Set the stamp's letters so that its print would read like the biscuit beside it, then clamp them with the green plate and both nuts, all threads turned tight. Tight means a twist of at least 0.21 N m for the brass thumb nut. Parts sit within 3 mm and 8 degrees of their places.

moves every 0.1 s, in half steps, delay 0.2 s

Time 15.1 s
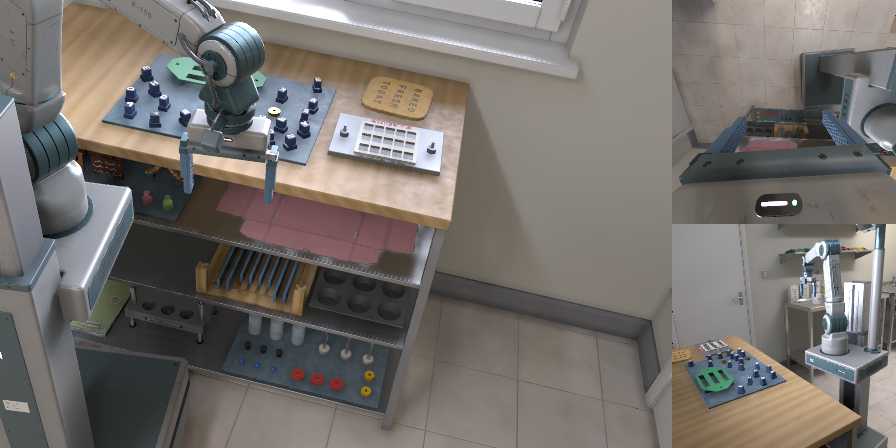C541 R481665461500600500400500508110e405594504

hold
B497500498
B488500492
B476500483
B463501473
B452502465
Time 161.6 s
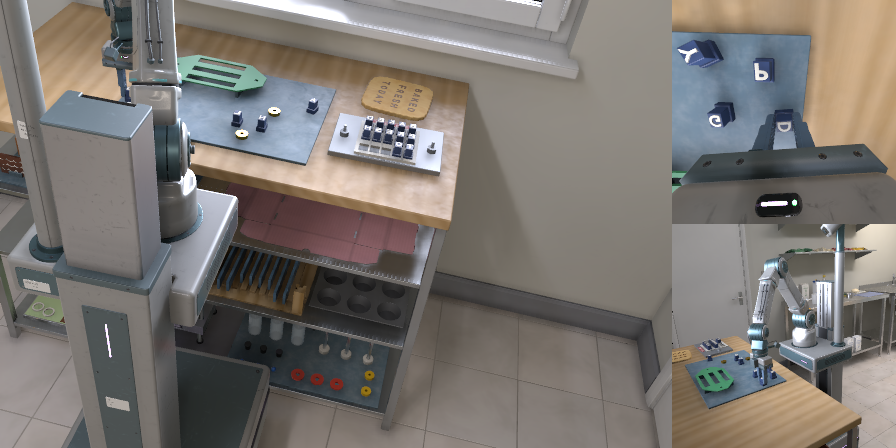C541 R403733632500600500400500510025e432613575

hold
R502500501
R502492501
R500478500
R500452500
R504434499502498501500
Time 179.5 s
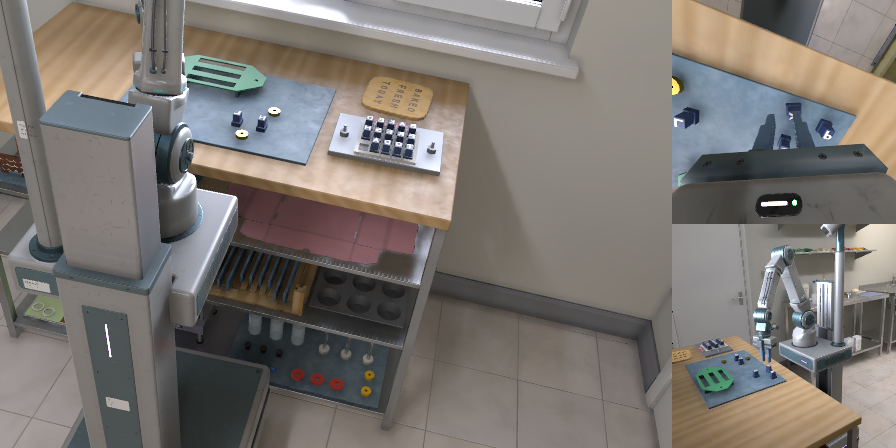C541 R425724607500600500402500481025e445599552

hold
hold
R500508500
R500518500
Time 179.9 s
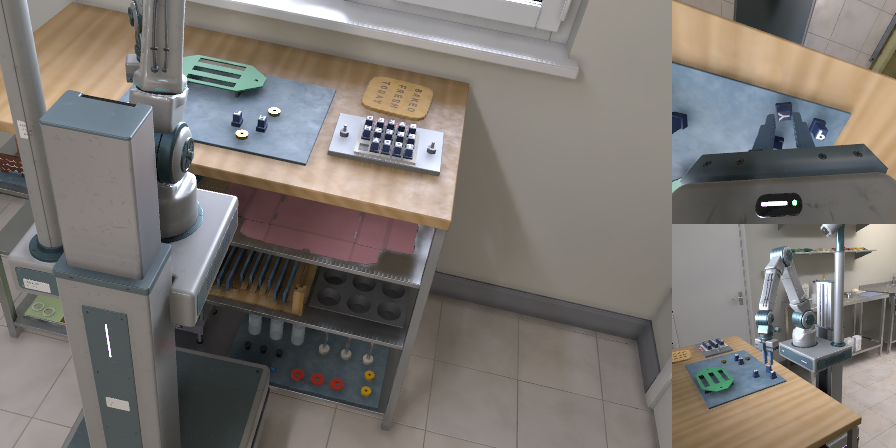C541 R422725607500600500401500483025e444600554

R500528500
R498530499500502500500
R498528499
R498522499
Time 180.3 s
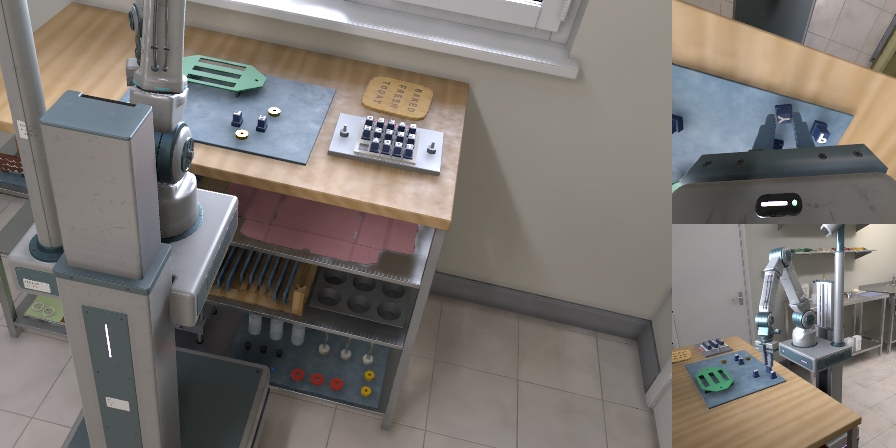C541 R422728607499600500401499483025e444601556

R500514500
hold
R502502501501500498475
hold
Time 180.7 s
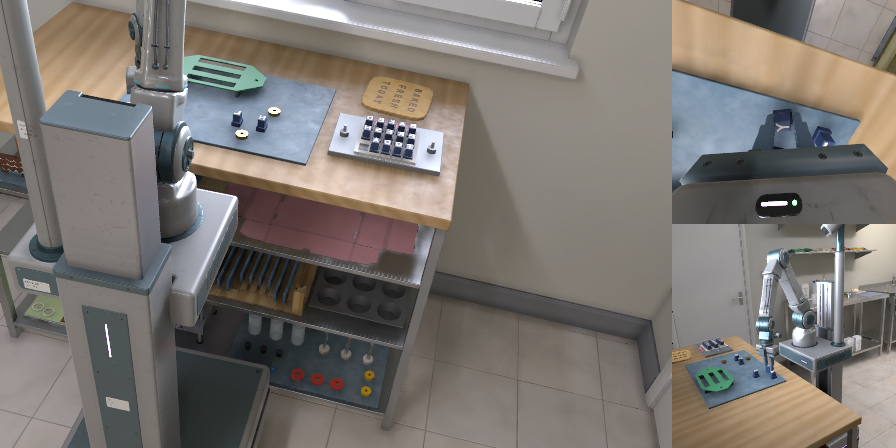C541 R422733607499600500401499484025e444603560

hold
hold
R500502500
R500492500
R500480500
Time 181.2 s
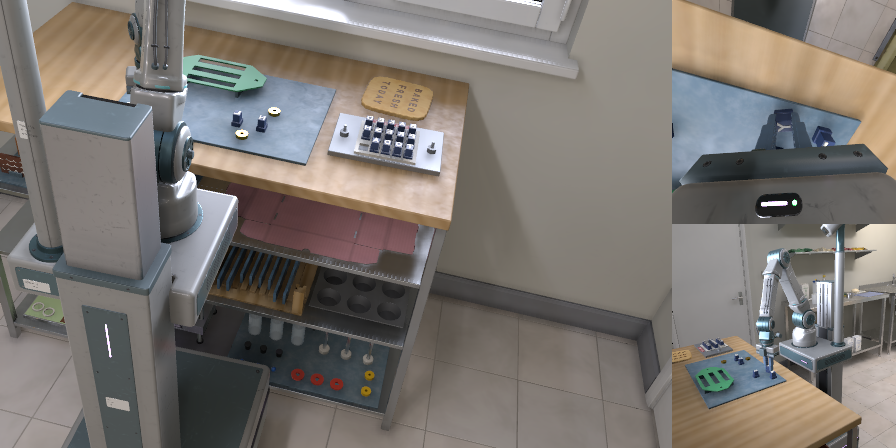C541 R422733607500600500401500484020e443603560

R500454500500498500500
R504434499499496502500
R530426497499486502500
R561434495499476504500
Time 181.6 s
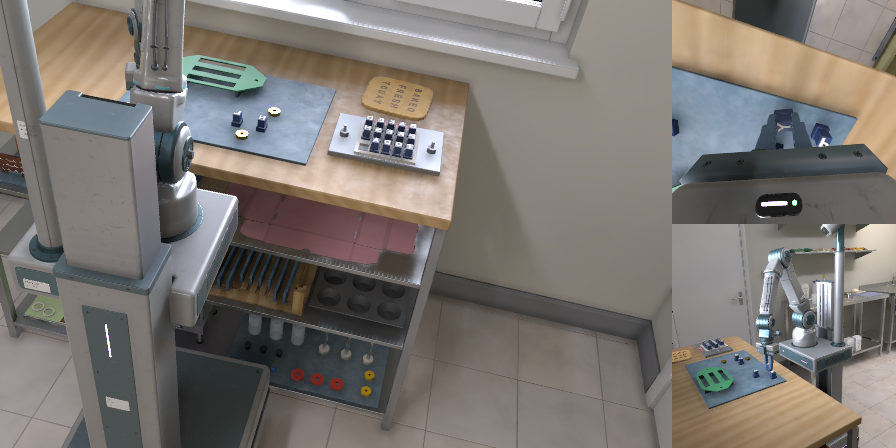C541 R422728607500600500401500484020e443601556

R590458494499470504500
R607484493497468503500
R616500492497468501500
R618502492499468502500
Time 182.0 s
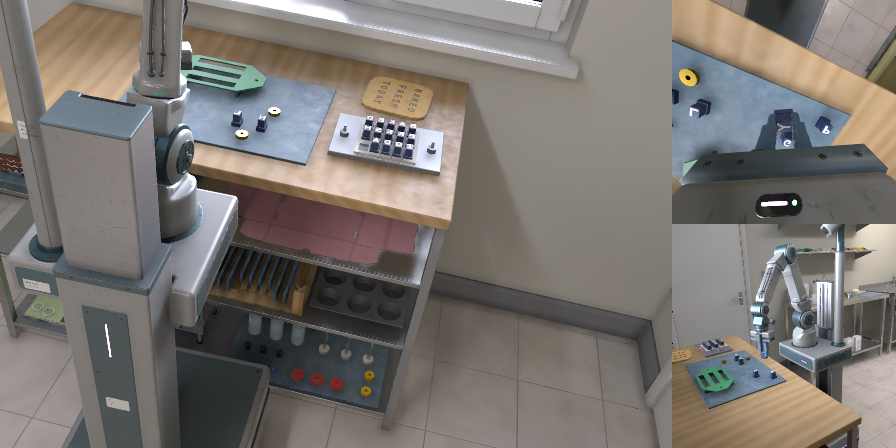C541 R430716607498600500404498473020e447597544

R617500490501468503500
R616500492499468502500
R618500492499468502500
R618500492499468504500
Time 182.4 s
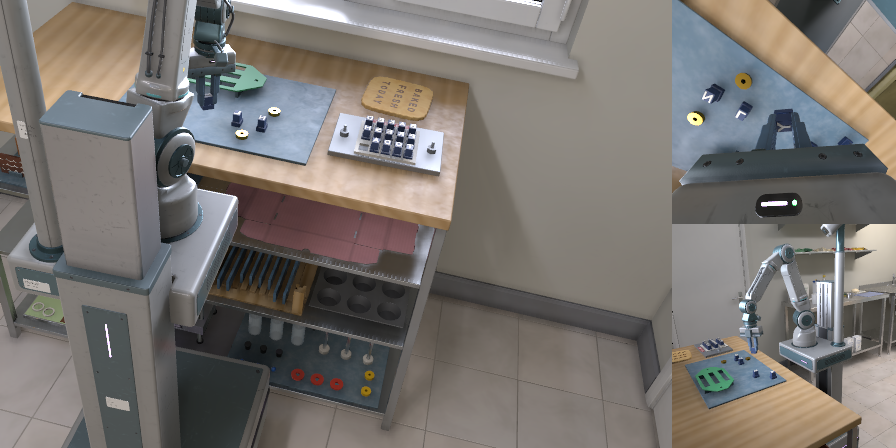C541 R456715605496600499414496450020e453597542

R618500492501468504500
R616500492501466503500
R616500492501466503500
R616500492501468503500
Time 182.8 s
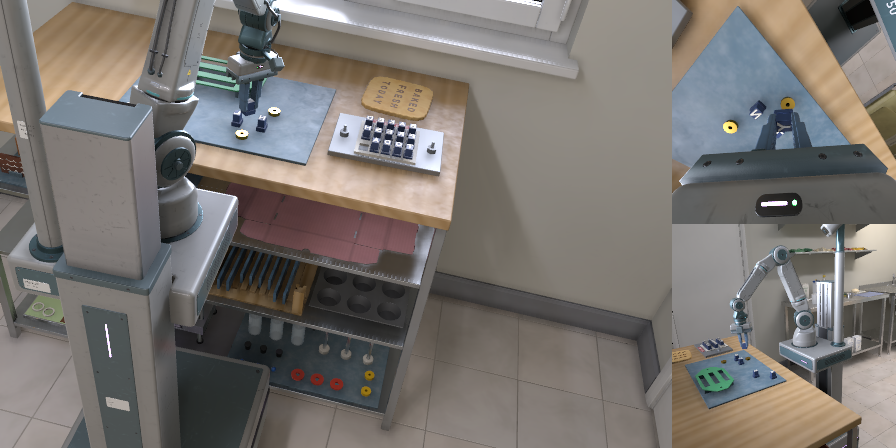C541 R477715603494600497425494434020e462598543

R618500492501468504500
R616500492501468504500
R616500492501468503500
R616504492501468503500e572536498
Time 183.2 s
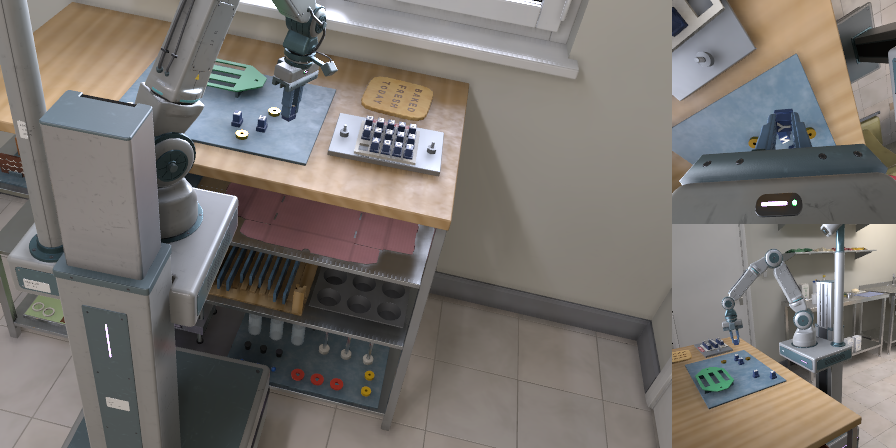C541 R504715601492600496445492417020e474602544

R616508494501468503500
R614514493503470503500
R599516494503474503500
R580516494501478503500
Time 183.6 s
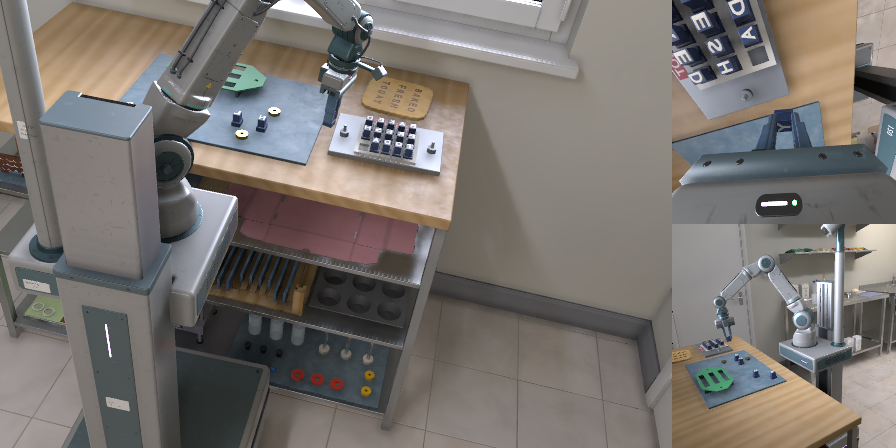C541 R525716600491599495463492408020e489610544

R556514497499484502500
R534510499500490500500
R515504499
R504500499
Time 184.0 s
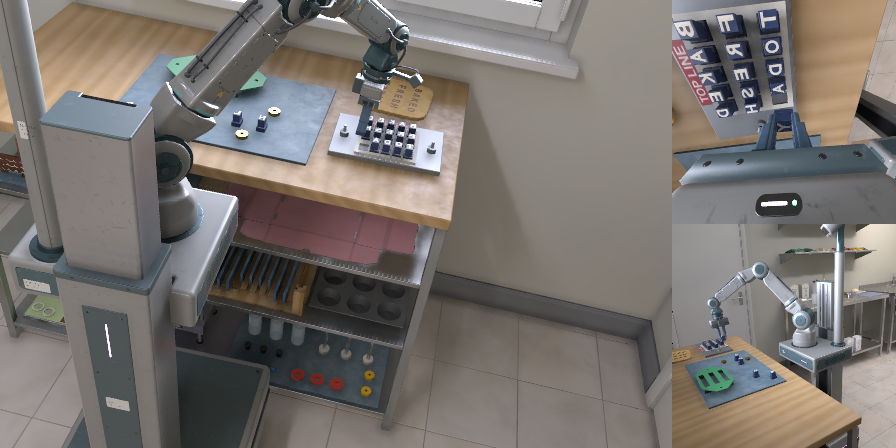C541 R545719599489599494481492402020e500618545

hold
hold
R498506499
R498512499
R500522500
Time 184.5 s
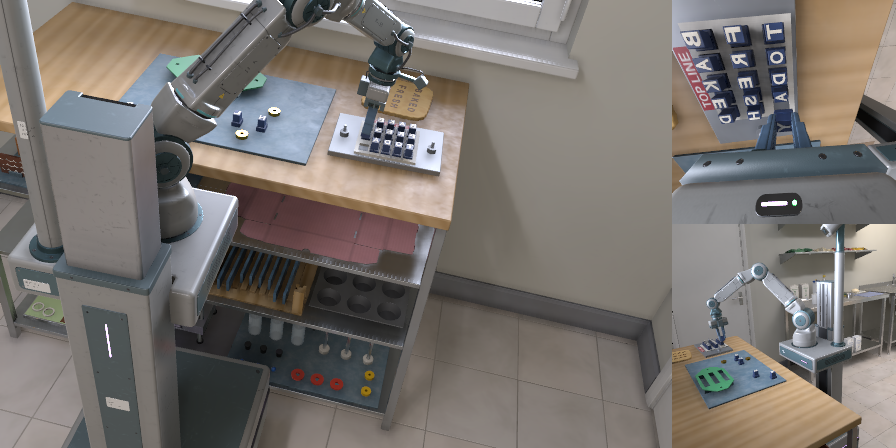C541 R547720598489599494483492402020e501619545

R500530500
R500532500
R500526500
R500518500
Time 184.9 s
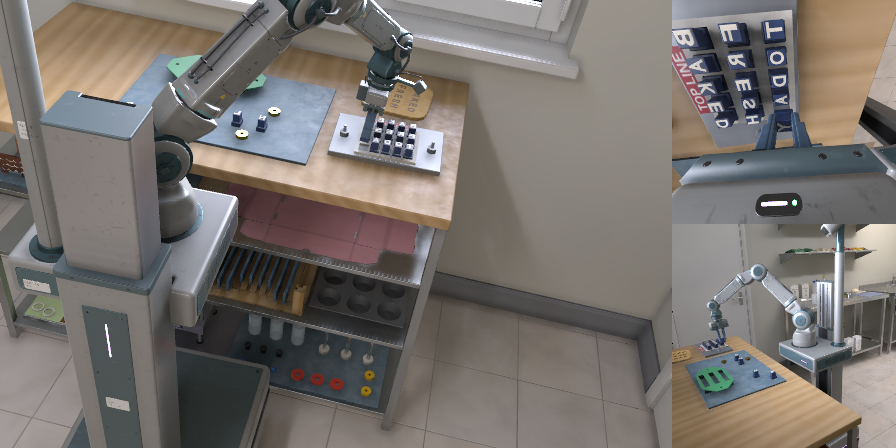C541 R547723598489599494483492402020e502621546

R500514500
R503508503
R503504503503500499500
R502502501504500493500
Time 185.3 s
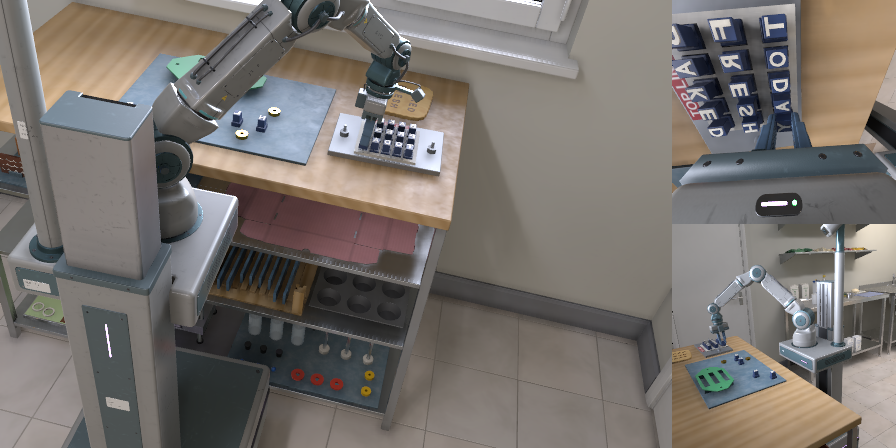C541 R547728598489599494483492402020e504622547

R498504499509500486500
R498508499509500484500
R498510499506500487500
R498506499502500492500
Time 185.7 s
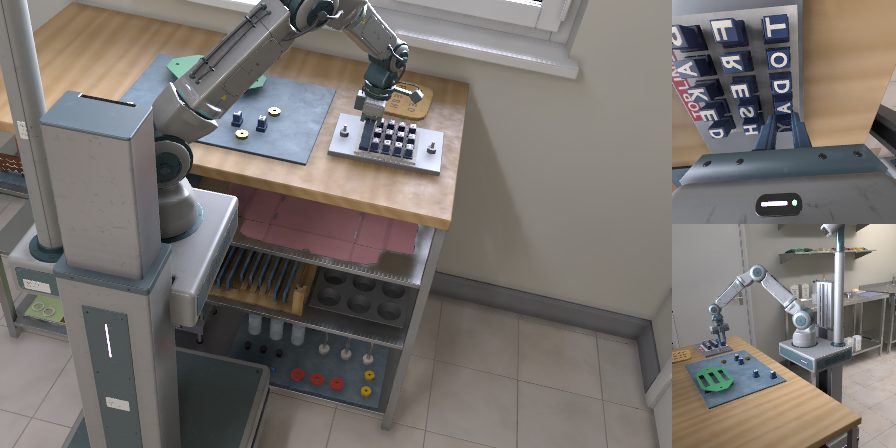C541 R547729599494600497482496402020e502621546

hold
hold
hold
hold
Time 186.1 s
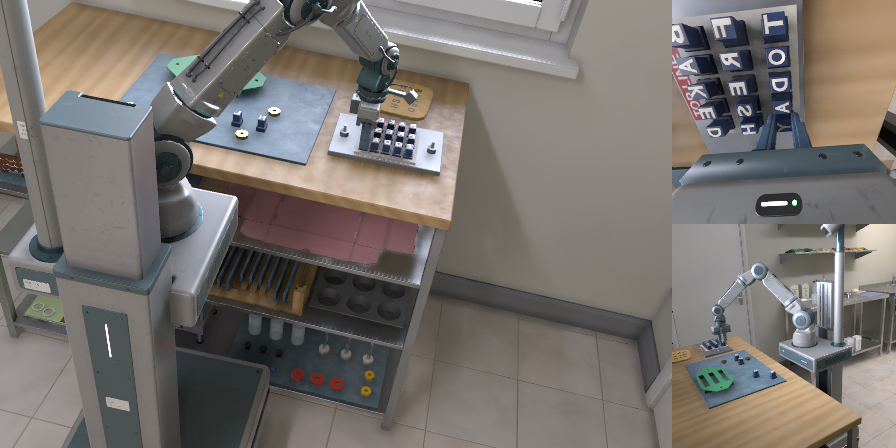C541 R547730599500600500482500402020e500619546

hold
R501502498
hold
hold
R500502500500500500514
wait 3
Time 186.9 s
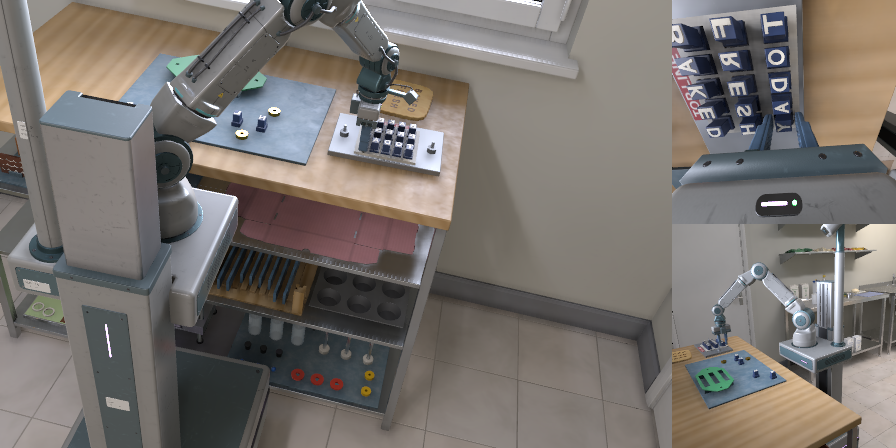C541 R547731599500600500482500402034e500619546

R501494498
R500486500
R500468500
R499446502503500499500
R482434511504500499500
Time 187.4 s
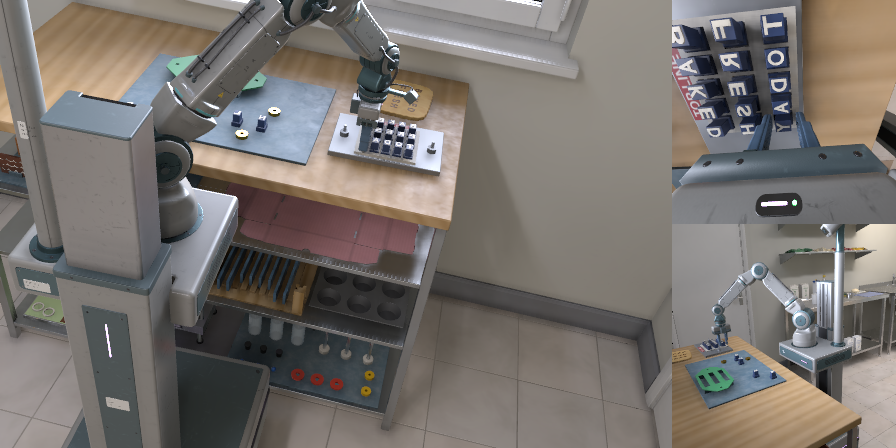C541 R547730598500600500482500402034e500618545

R451436526504500499500
R424456540506500500500
R406478549507500498500
R401496552507502498492
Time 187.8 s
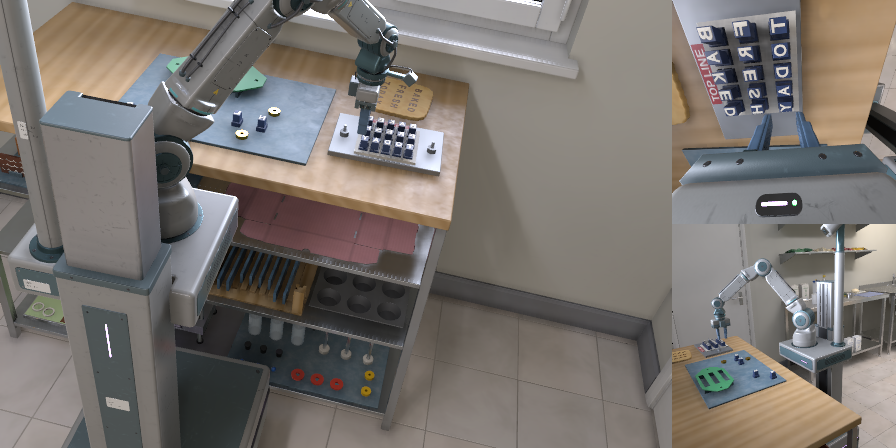C541 R545719600501600502482502402034e494613543

R398500555507502498500
R397500557508500501500
R398498555509500499500
R398500553507500498500
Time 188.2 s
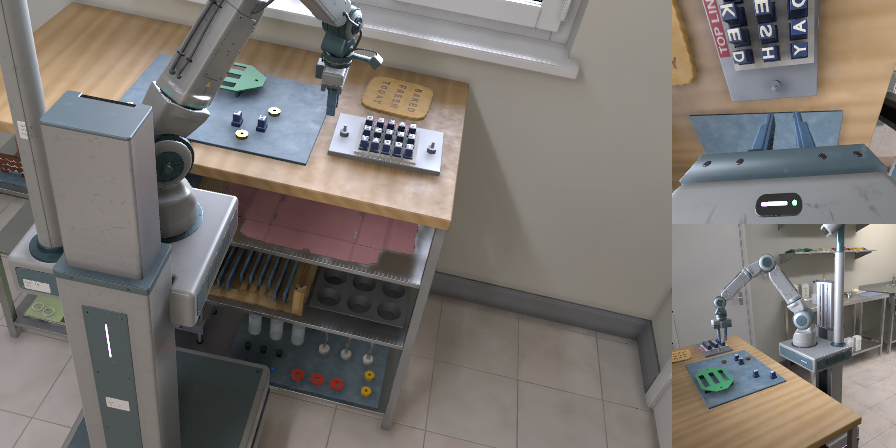C541 R523715611502600508481508402026e484607545

R398500553507502498500
R398500555508502501500
R398500555508500501500
R398500555509500499500
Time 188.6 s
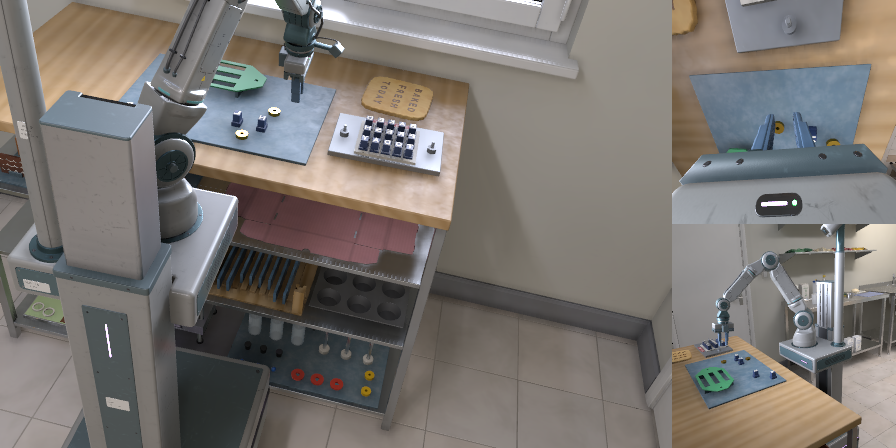C541 R502715622503599513481513403026e475605549

R398500555507500498500
R398500555507500498500
R398504553506500500500
R401512552508502501500
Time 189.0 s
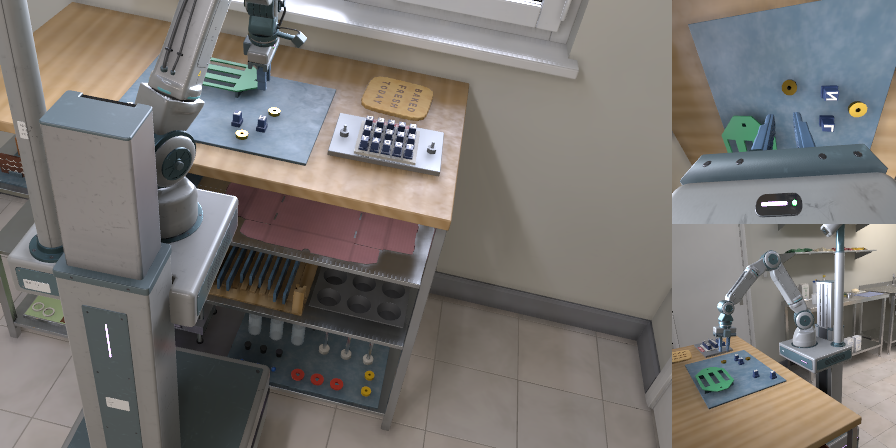C541 R481715634504598518481519404026e468604554

R403522552509502499500
R413530547507500498500
R426534539506500500500
R446530529506500500500
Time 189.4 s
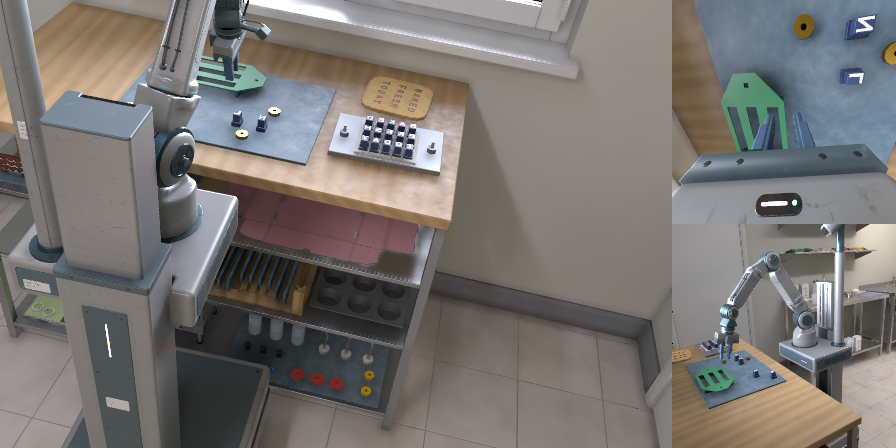C541 R461718644505597523480524405026e460606562

R467520519
R482512509
hold
R500500500
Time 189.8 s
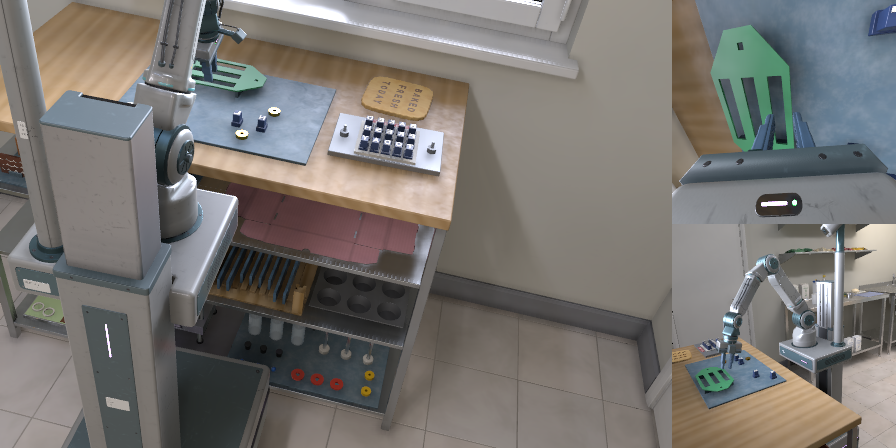C541 R449724651506596527480527406026e454609569

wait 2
R500500500
R500502500
R499508502
R499518502
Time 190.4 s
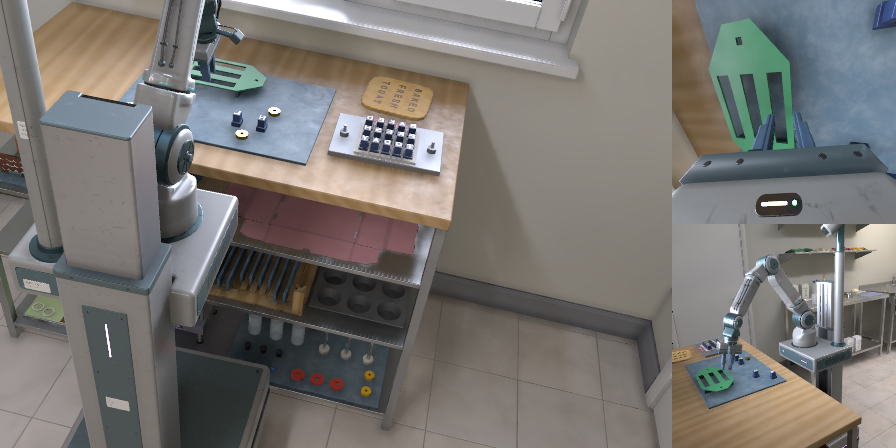C541 R448724651505596527480528406026e454610570

R499528502
R500532500
R500530500
R500524500
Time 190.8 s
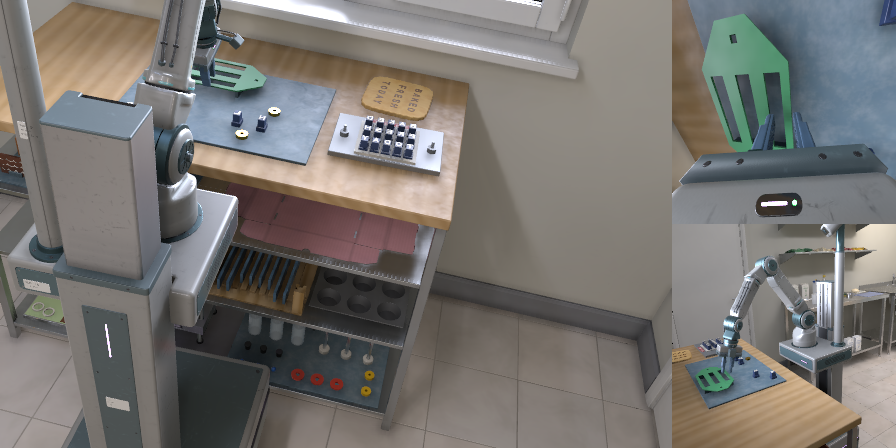C541 R448728652505596527480527406026e454611572

hold
hold
hold
R500500500500500500474
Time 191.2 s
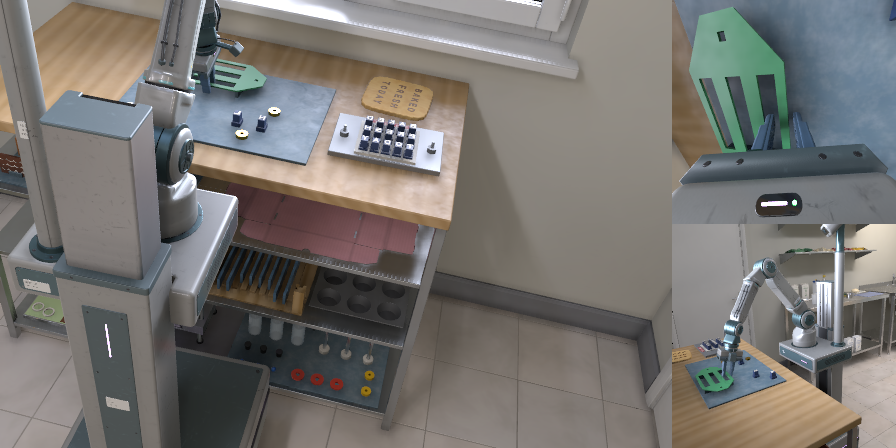C541 R448732652505596527480527406026e453613575

hold
hold
hold
R500494500
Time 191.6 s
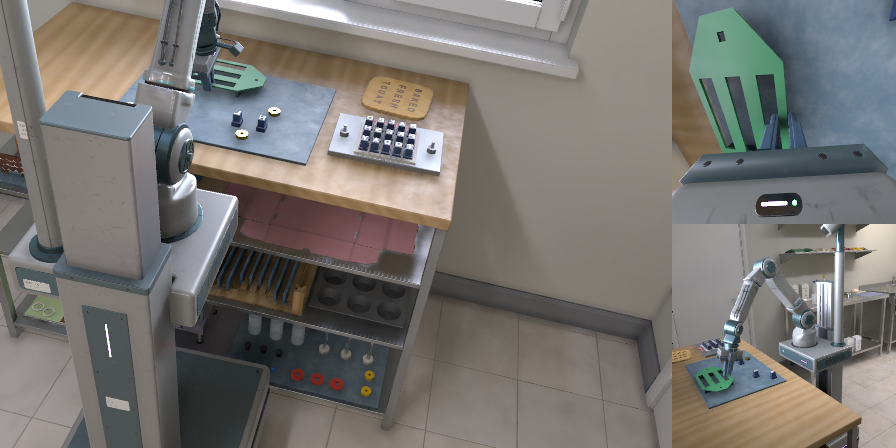C541 R448732652505596527480527406012e453613575

R500484500
R502464501
R503442499
R515424492498500499500
R534412480
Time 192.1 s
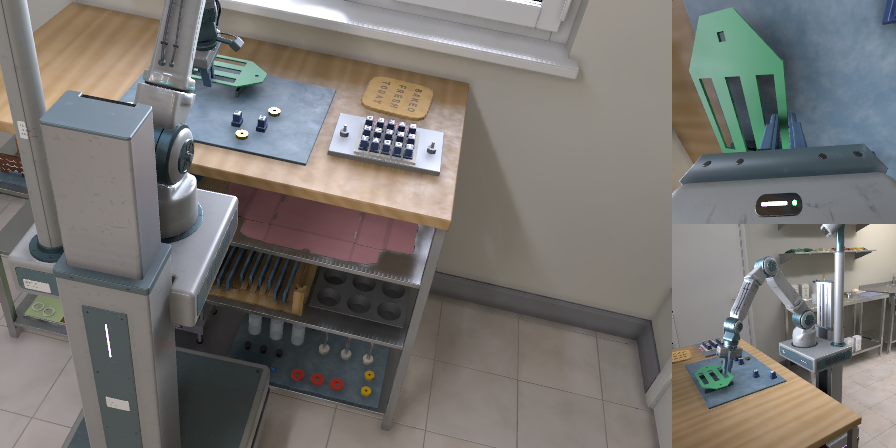C541 R448728652505596527480527406012e454612573

R561422467496500501500
R584448456495500503500
R599478448495500503500
R604494446496498501500
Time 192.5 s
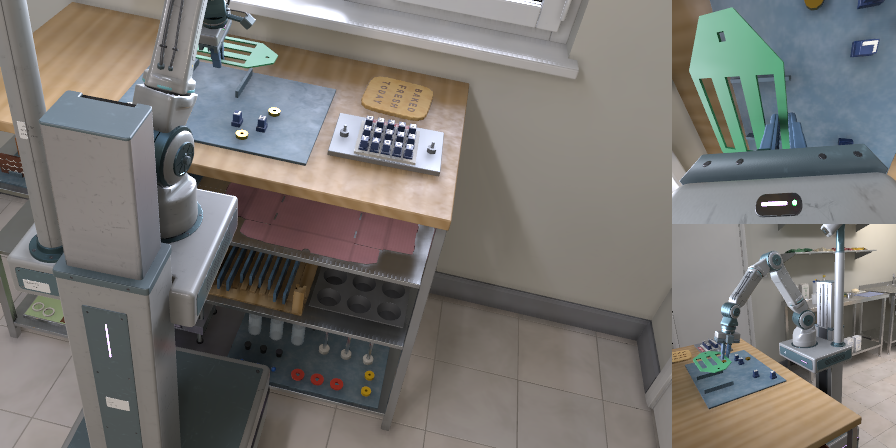C541 R457712647505597525481525405012e457605562

R605498444496498501500
R607500444496500501500
R607500444496500501500
R604500446496500501500
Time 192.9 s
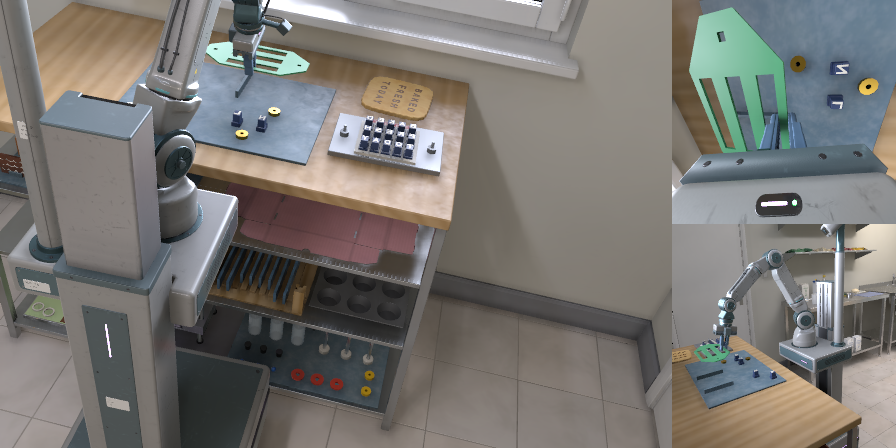C541 R478710636504598521481522404012e464603553

R604500446496500501500
R605500444496500501500
R607500444496500501500
R605500444496500501500
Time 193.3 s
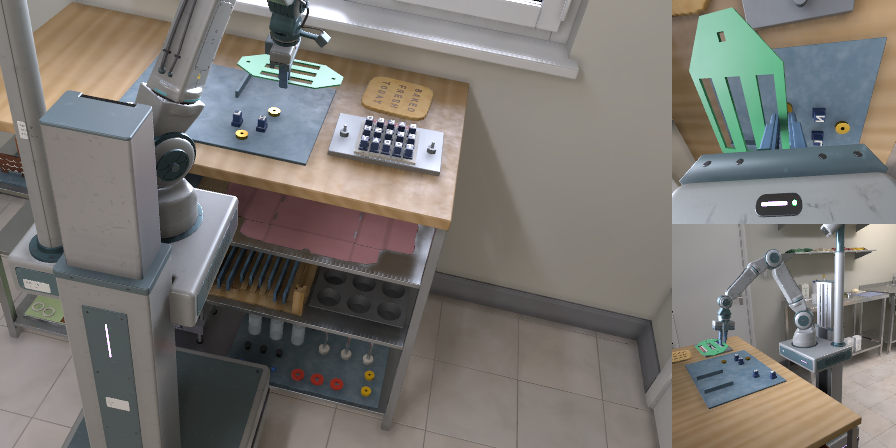C541 R499710624503598518481519404012e471602547

R604500446496500499500
R604498446496498499500
R606500446496498501500
R607500444496500501500
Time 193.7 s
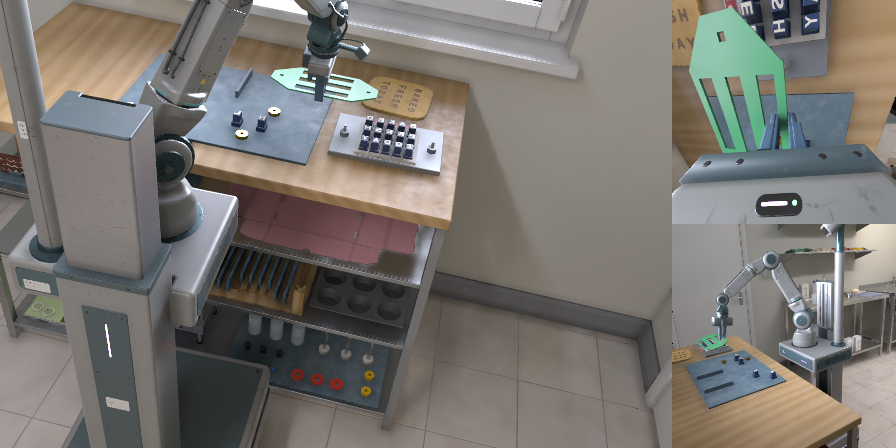C541 R518710615503599516481516403012e479604542

R605504444496500501500
R602506445496500501500
R596510449496500501500
R583512458496500499500
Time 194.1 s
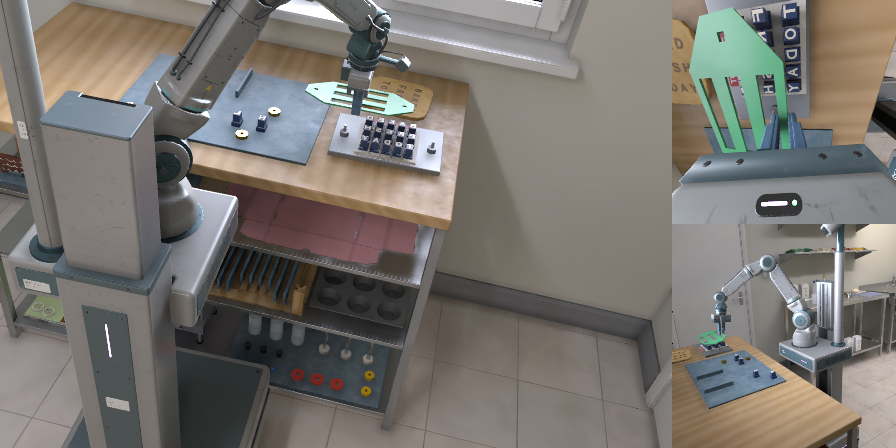C541 R542711602502599512482512402012e488608539

R561510467
R540506480
R523504488500500500500
hold
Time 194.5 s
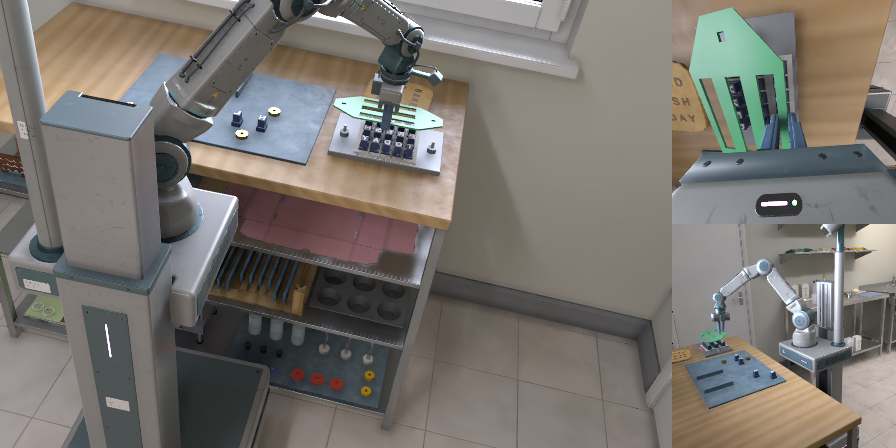C541 R558713594502599510482510402012e497613537

hold
hold
hold
hold
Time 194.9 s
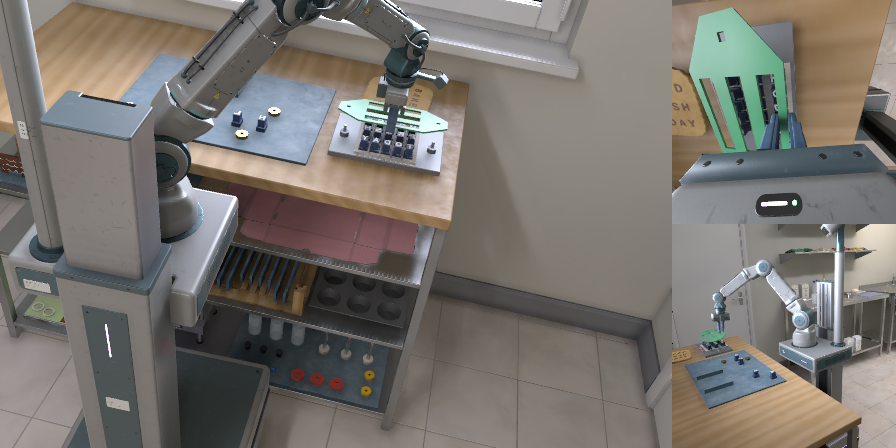C541 R560713593502600510482510402012e499614537

hold
R500498500
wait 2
R498504499
R498510499
R500520500
R500528500
